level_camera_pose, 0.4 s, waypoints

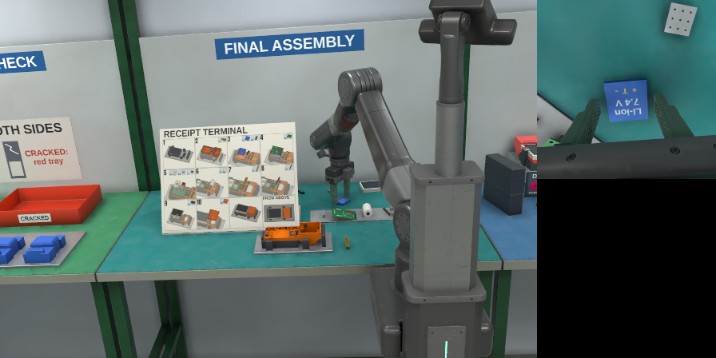R 197 817 1912, 0 100 0, 68 0 73, 62. Base. Camera 840, -3 36 93, 100 7 0
R549704728500600500568500573062 B500500500

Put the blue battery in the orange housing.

R549706728
